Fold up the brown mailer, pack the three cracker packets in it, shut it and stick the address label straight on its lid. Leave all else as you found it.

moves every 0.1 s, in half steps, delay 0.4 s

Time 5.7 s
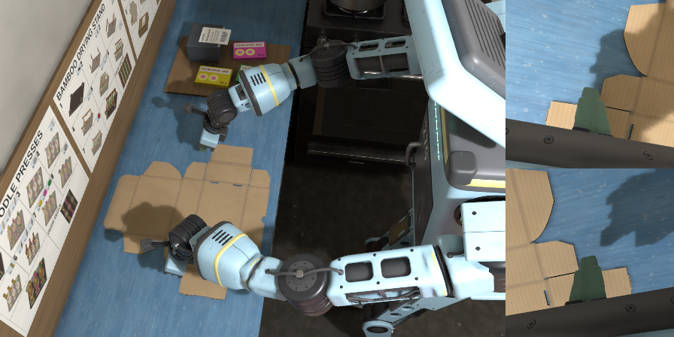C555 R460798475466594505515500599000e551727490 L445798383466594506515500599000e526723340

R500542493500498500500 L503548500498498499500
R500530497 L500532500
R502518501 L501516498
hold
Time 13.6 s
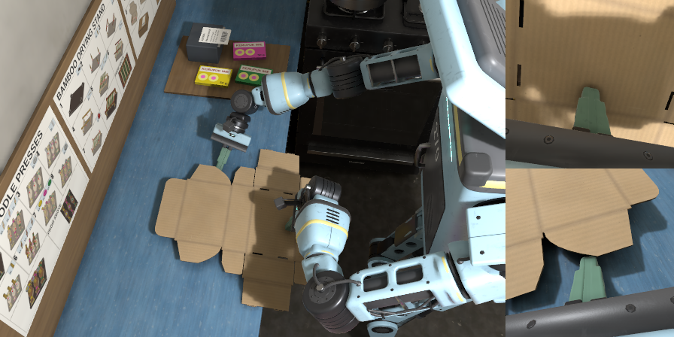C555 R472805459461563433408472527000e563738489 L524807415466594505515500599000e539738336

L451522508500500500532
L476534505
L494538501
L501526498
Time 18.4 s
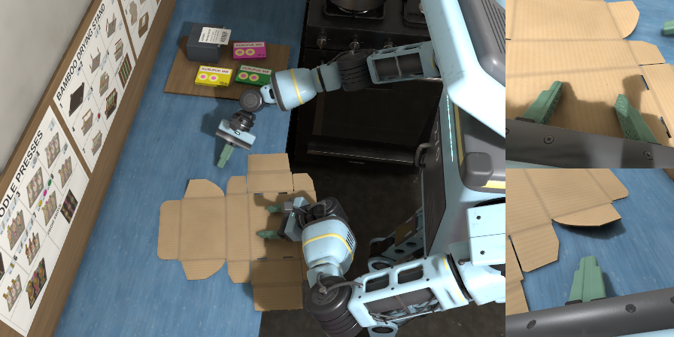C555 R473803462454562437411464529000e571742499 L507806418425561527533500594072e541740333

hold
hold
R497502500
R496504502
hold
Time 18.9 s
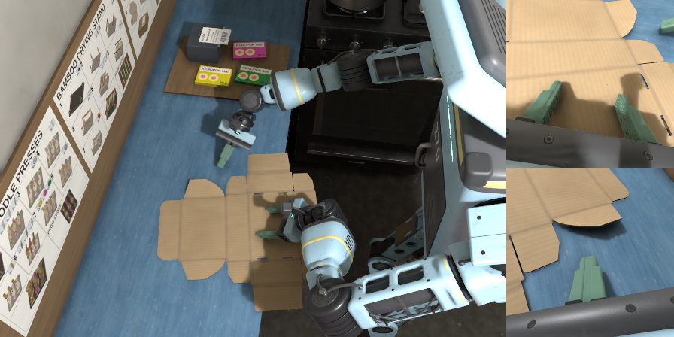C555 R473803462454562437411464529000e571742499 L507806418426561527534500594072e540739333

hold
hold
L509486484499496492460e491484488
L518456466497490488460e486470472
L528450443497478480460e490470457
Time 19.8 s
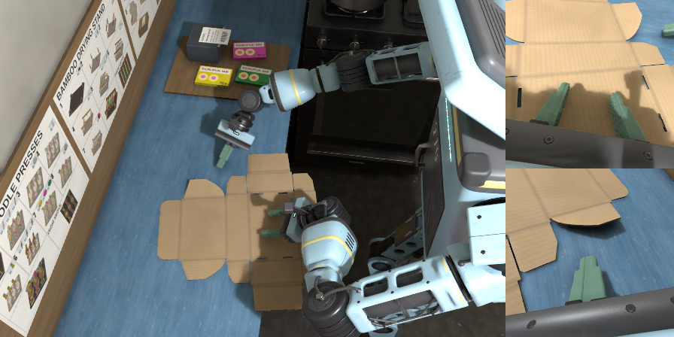C555 R472803463454562437412464529000e570741499 L510799411429567520526499596040e538735328

L557508405495476461500e522486429
L552514406498486460500e528480418
L549524409499496462500e532478416
L540534425500500467500
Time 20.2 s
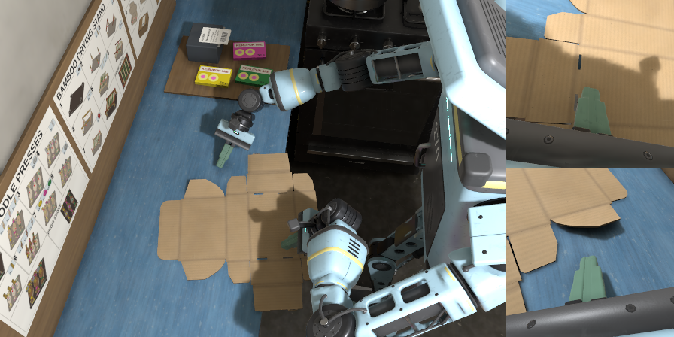C555 R472804463454563437411464529000e570742499 L523798390449586503503499600000e541733314

L528542443501500476500
L513548467501498486500
L501546486
L487528497
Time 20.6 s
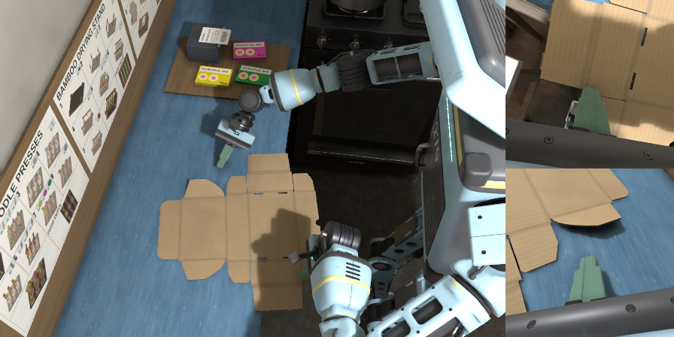C555 R472803462454562437411464529000e570741499 L533802372473596499497500600000e547729298

L476510499498502499500
R501502498 L471502495500506500500
L473502489500510500500
L471500485500512500500
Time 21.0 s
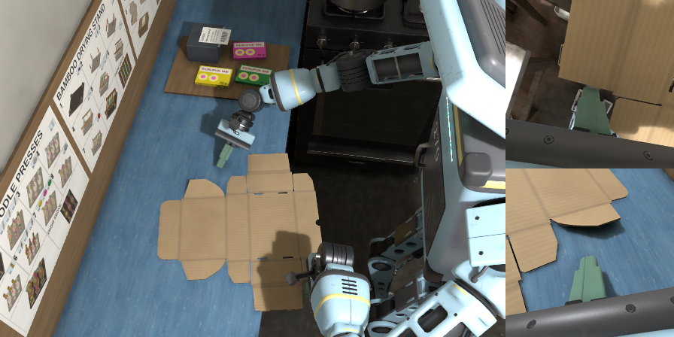C555 R472804463454562437411464529000e570741499 L533811367479598499496500600000e550730295

L468500486500514500500e493480492
L468500486500514500500
L470500487500514500500
L473500489500510500500
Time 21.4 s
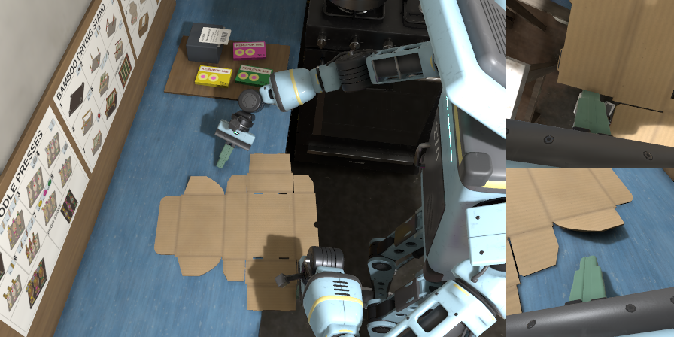C555 R473804462454562437411464529000e570741499 L527811366479598501503500600000e549728294

L480502493500508500500
hold
L497500500
hold
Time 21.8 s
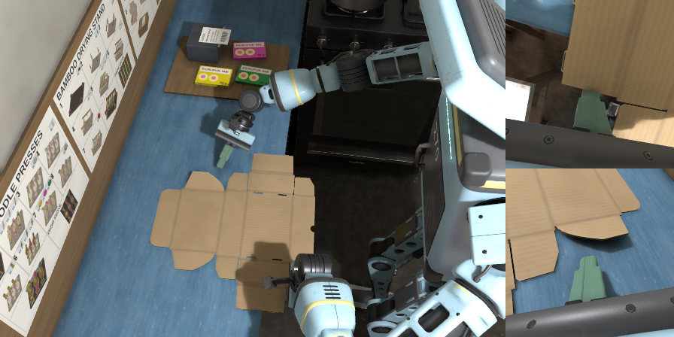C555 R473804462454562437411464529000e570742499 L520811363479598503512500599000e548725293

hold
L509458514500500503500
L514420534501498508500
L509436567501498511500e473492535
L499476600501500508500e456516577
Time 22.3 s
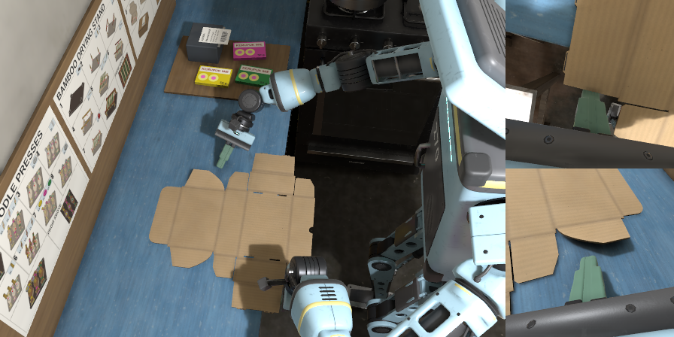C555 R473804462454562437411464529000e570742499 L519811362479598503514500599000e548725293

L493496618501500508500e455528602
L492502620500500510500e464530606
R493498492500498497500 L494504616500500510500e473528608
R489504481501498496500 L499512607502500507500e482528602
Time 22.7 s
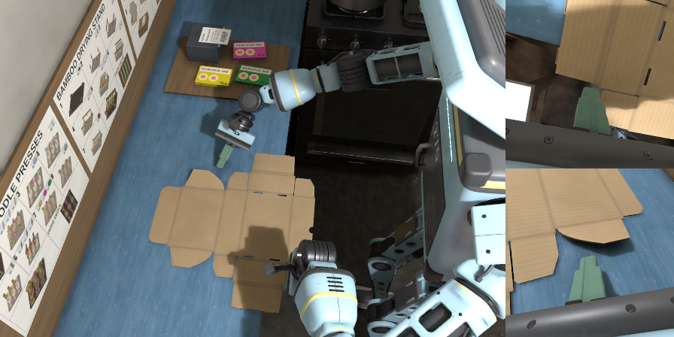C555 R473803462454562437411464529000e570741499 L521799373474596504514500599000e543724300

R484504478501498496500 L500526588502500504500e492528587
R486502482501496496500 L499534567
R491500488 L502540540
L503536515
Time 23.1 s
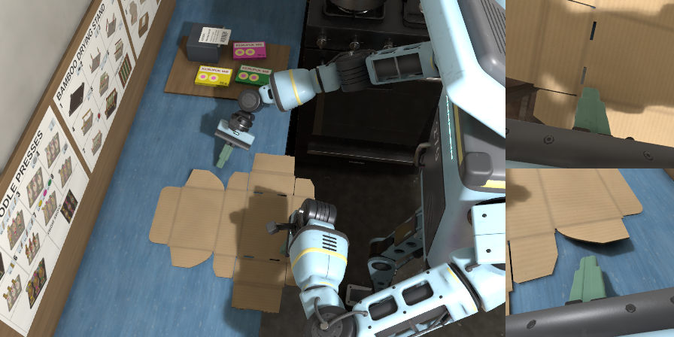C555 R472804461455563436411465528000e568740495 L519800399467594504514500599000e537730324

L500524503
hold
L500502500
hold
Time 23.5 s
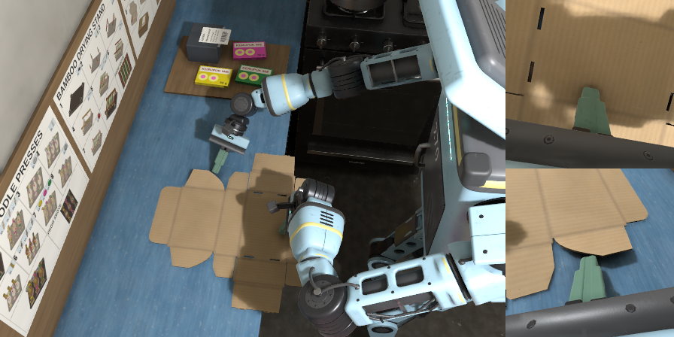C555 R469804458458564436409467527000e564738490 L519807411466594504513500599000e538735334

hold
hold
hold
R503500500
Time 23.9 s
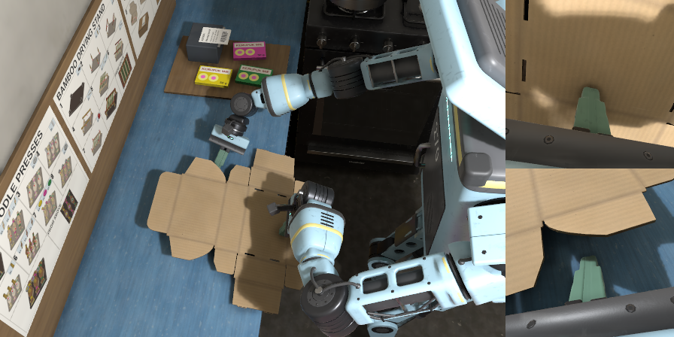C555 R469804458458564436409467527000e564738490 L519809411466594505514500599000e538736334

hold
hold
hold
R497500480 L500502500500500500540
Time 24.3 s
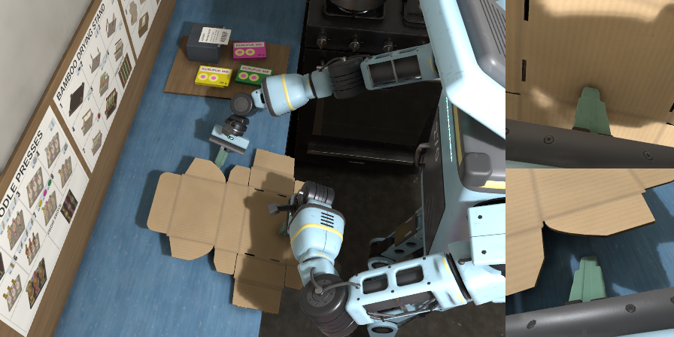C555 R470804458458564436409467527000e564739490 L519809411466594505514500599000e538736334

R493500460 L500502500500500500540
R492500448 L500500500500500500540
R493500450 L500500500500500500540
R495500451 L499500502500500500538
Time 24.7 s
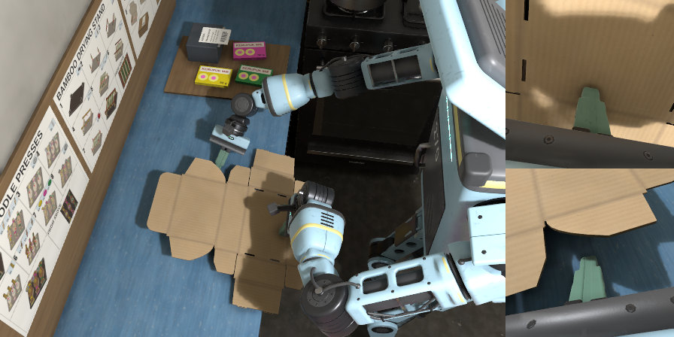C555 R470804457458564436409467527000e564739490 L519809411466594505514500599006e538736334

R494500455 L499498502500500503500
R495500471 L494476501502500514500
L484456501503500525500
L461458505504500534500e493484500
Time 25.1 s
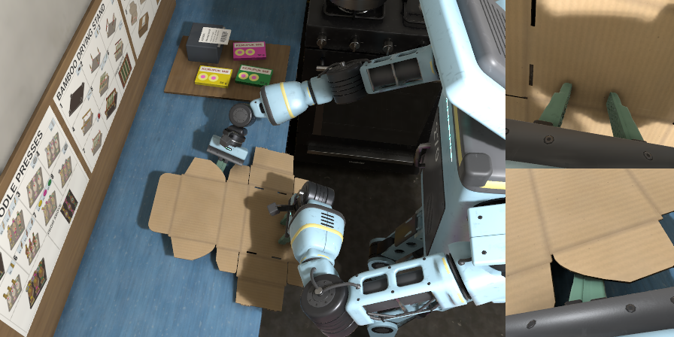C555 R468804446458564436409467527000e563740485 L519809411466594505514500599063e538736334

L438476508504500538500e494490508
L439496511505500539500e502506514
L456514509505500539500e511520516
L475522506505500536500e515528517
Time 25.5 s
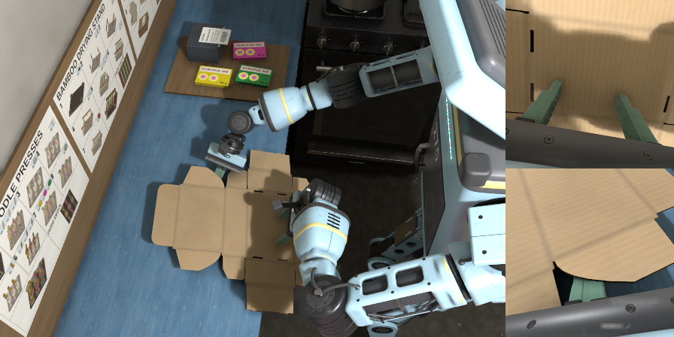C555 R468804442458564436409467527000e562739482 L515802411451587507514500599072e537734333

L490526503504500531500
L500528500503500520500
L501526498
L502524497
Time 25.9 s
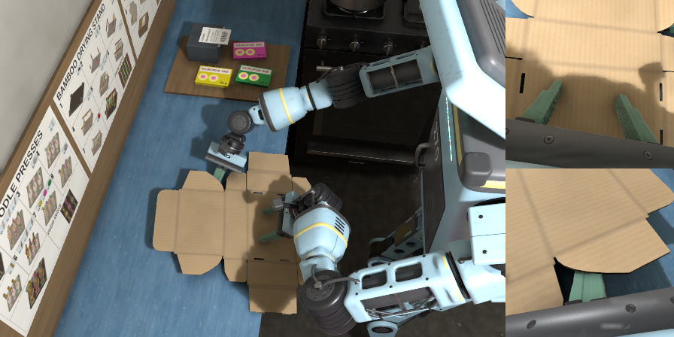C555 R468804442458564436409467527000e562739482 L505804413429570510513500599072e539737336

hold
hold
hold
L504524495
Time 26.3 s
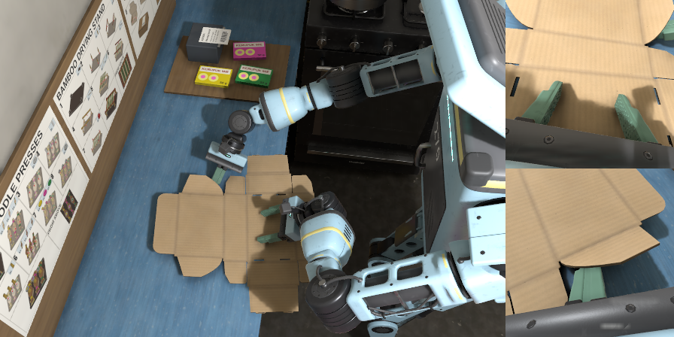C555 R468804442458564436409467527000e562739482 L504806414422561511513500599072e541740338

R498496499 L502526497
R501492498496498502500 L502530494
R504484498492500504500 L503532492
R507474498488500506500
